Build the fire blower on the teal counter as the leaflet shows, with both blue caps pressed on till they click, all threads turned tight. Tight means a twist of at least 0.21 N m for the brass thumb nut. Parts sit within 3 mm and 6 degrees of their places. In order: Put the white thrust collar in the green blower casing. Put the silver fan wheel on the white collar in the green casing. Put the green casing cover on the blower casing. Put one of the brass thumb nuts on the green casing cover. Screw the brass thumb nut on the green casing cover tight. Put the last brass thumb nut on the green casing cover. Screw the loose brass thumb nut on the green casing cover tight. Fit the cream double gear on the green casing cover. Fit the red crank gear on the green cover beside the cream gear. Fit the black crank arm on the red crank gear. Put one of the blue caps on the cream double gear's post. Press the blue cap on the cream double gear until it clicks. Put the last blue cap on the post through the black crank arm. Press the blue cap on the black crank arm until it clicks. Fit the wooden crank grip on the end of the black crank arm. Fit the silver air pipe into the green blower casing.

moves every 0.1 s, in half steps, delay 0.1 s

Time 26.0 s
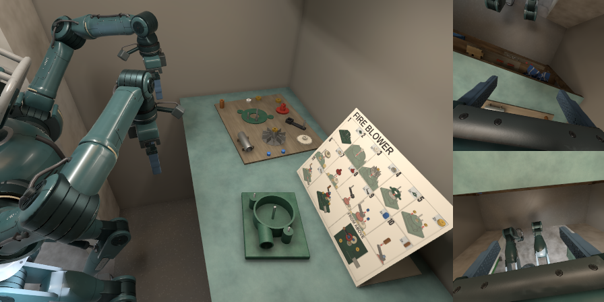C542 R450630385501600500533500406110e437588312 L440624465500600500466500594110e369582486

hold
R495496489500502500500 L496506513500498500500
R485488476500506500500 L490514532501492497500
R475480459500512500500 L482522552501488497500
R467472445500518500500 L476526564501484497500
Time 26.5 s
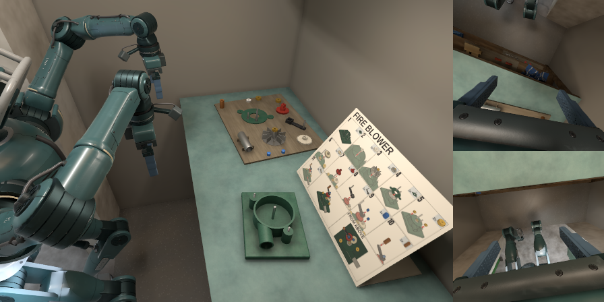C542 R448628382501600500530500405110e436588309 L438626469501600500463500593110e367584488

R464468433500520500500 L479526560501484497500e465516529
R459466429499520503500 L483520547501488497500
R457464425499522503500e461498437 L490510528502494499500
R457464425498522501500 L496504513
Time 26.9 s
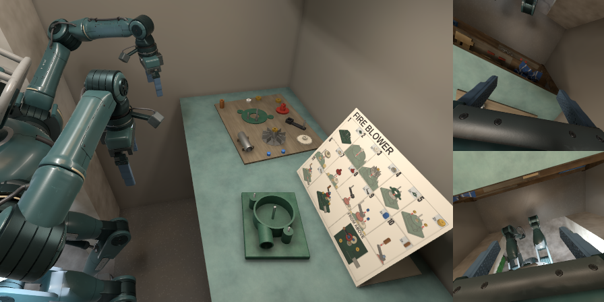C542 R440621368500600501516501401110e430588297 L434631481503600501454500589110e360587494

R458466432498520501500
R465470440500518500500
R471476452500514500500
R478482466498510501500
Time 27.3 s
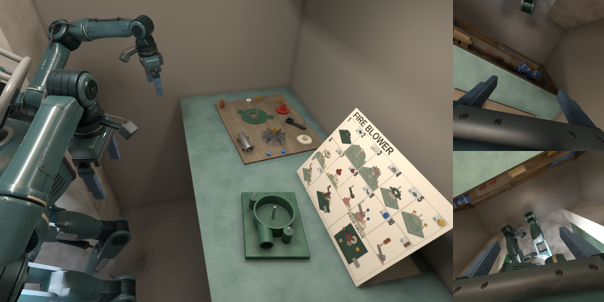C542 R433615355500600501503501400110e422589285 L434631481503600501454500589110e359587495

R486490480498506501500
R494494492
hold
hold
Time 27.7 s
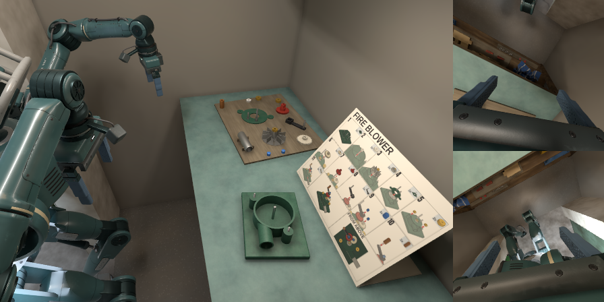C542 R430613349500600500498500400110e420590282 L434631482503600502454500589110e359587495

hold
hold
hold
R497500504
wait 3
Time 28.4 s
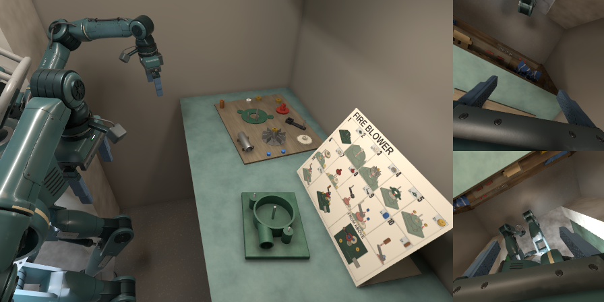C542 R430613350500600500498500400110e420590282 L434631481503600502454500589110e359587495

B504500496
B514499486
B528498472
B541496458
B552495447
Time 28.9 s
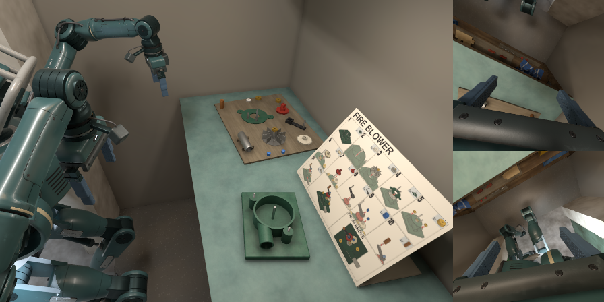C542 R433613348500600500494500400110e422590281 L442631480503600501457500590110e369587496

B559494440
B563494436
B562494436
B558494440
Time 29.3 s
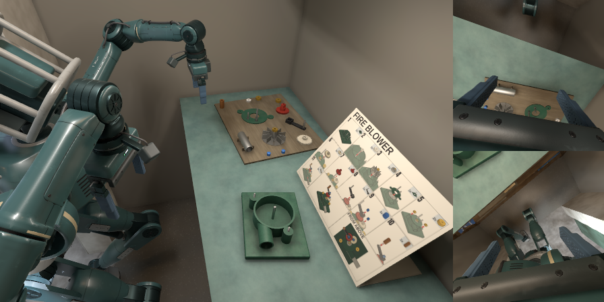C542 R451613339500600500477500403110e427590274 L482631467503600501473500596110e412587495

B551495448
B541496458
B529497470
B515499484
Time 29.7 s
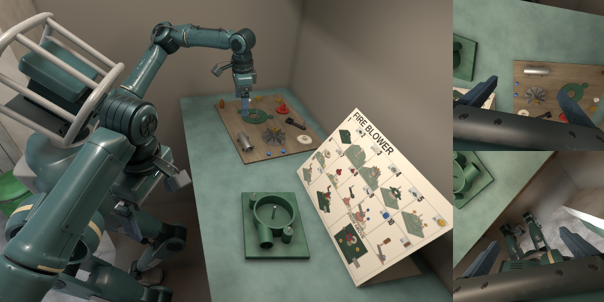C542 R465613327500600500462500407110e432590268 L517631449503600500489500599110e452587488

hold
hold
hold
hold
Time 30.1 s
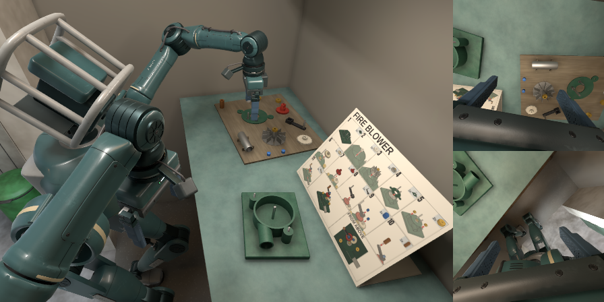C542 R467613325500600500459500409110e432590266 L521631445503600500491500600110e458587486

hold
hold
L501508520500496500460
L506518542501490497460
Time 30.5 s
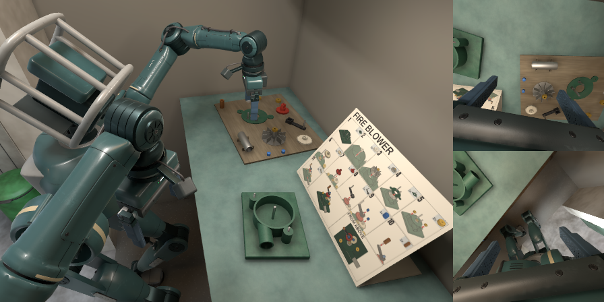C542 R467613325500600500460500409110e432590266 L521631445503600500491500600110e458587486

L509530570503484496460e488536542
L509536588503480496460
L508542604503476496460
L508544613502476495460e475554551
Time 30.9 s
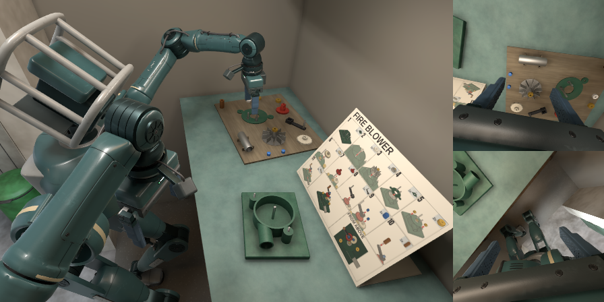C542 R467613325500600500460500409110e432590266 L523637461505600502479499598079e456594494

L509546614502474495466e475556549
L510548616504474494500e476552541
L510546616504474494500e480552535
L510546616504474494500
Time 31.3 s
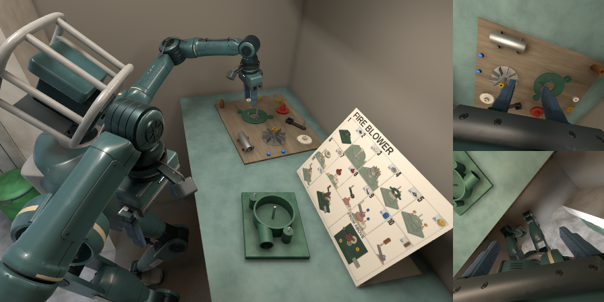C542 R467613325500600500460500409110e432590266 L525648486509599505461499592043e450605504

L510546616504474495500
L511546613504474495500
L510546616502474495500
L510546616504474494500
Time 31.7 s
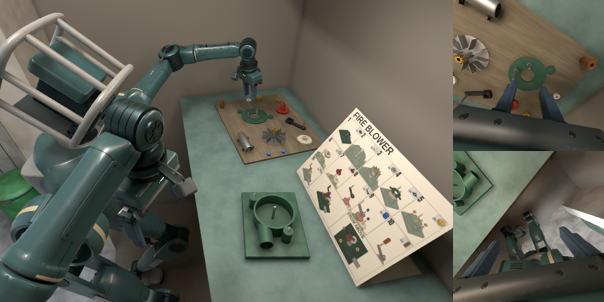C542 R467613325500600500460500409110e432590266 L526656507510599509446498584041e447614509

L510546616504474494500e507532505
L512546611504476494500
L509546601502478495500
L510542580503482496500
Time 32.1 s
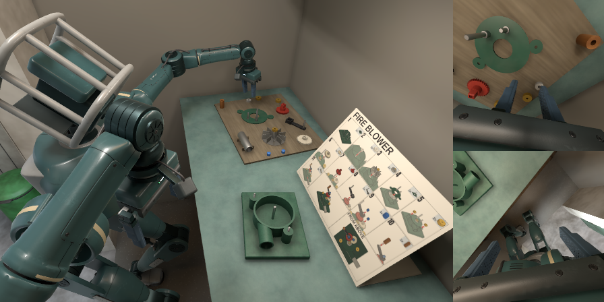C542 R467613325500600500460500409110e432590266 L528668535512598513429499571041e448620510

L509540547503488496500
L507536519
L503522505
hold
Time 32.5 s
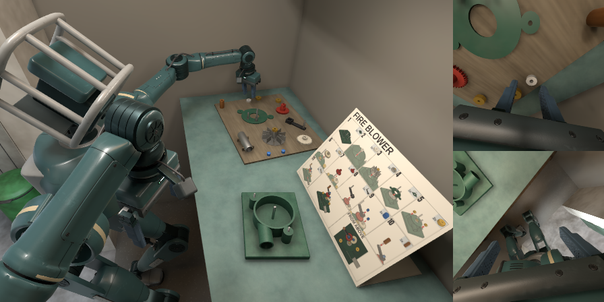C542 R467613325500600500460500409110e432590266 L529676544512598515424500566041e452623509

hold
hold
L504516507
L505532518
L504540516
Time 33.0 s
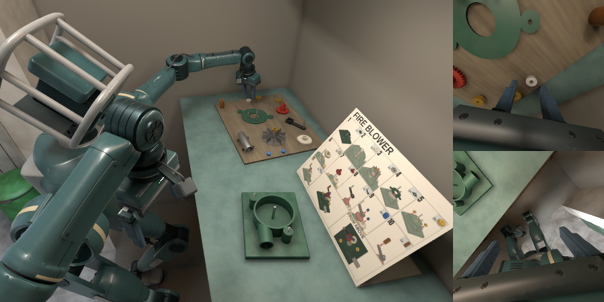C542 R467613325500600500460500409110e432590266 L529677545513598515425500566041e452624509

L502536508
L501522502
hold
hold
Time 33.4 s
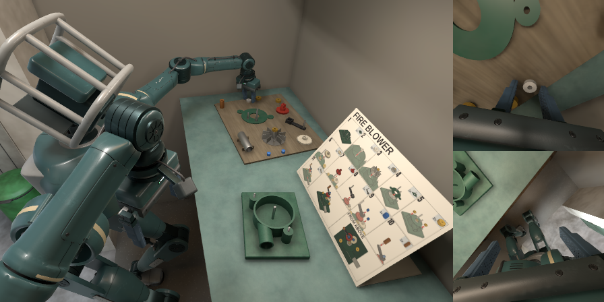C542 R467613325500600500460500409110e432590266 L530684547513598515425500566041e454626508

hold
hold
hold
L498500501
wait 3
L500500500500500500460
hold
hold
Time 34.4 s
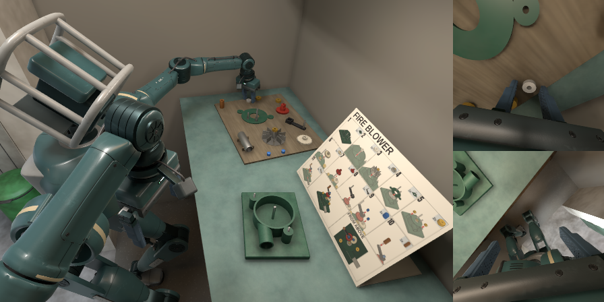C542 R467613325500600500460500409110e432590266 L529684547513598515425500566039e454626508

hold
hold
hold
L500490500
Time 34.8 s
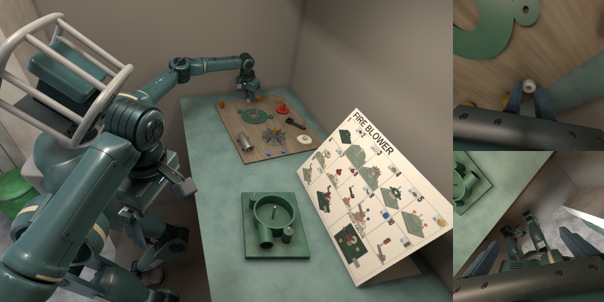C542 R467613325500600500460500409110e432590266 L529684547513598515425500566022e454626508

L500474500
L499456498
L500442496e498476496
L494440476500506500500e487474505
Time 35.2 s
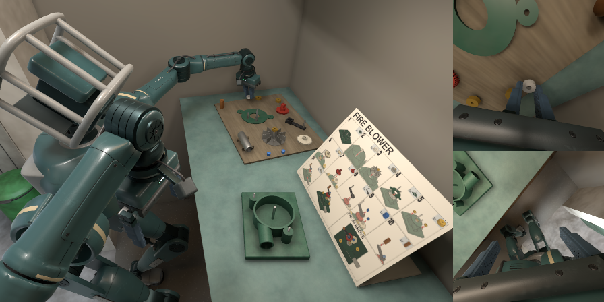C542 R467613325500600500460500409110e432590266 L529679547513598515425500566022e454625508

L489444443500514500500e463482515
L481460411500520500500e447496523
L479476389500524500500e453506522
L476488379500526500500e462508517
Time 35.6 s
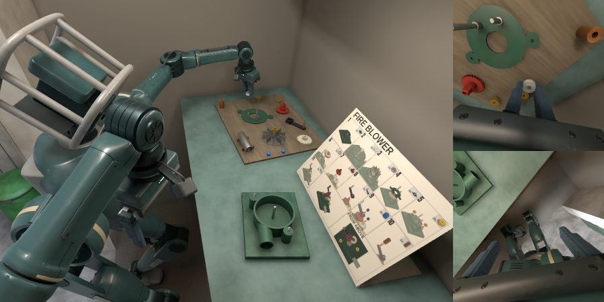C542 R467613325500600500460500409110e432590266 L527667533515598514432500574022e447621511

L476492378499526503500
L476492375499528503500
L476492375498528501500
L478494374498528501500
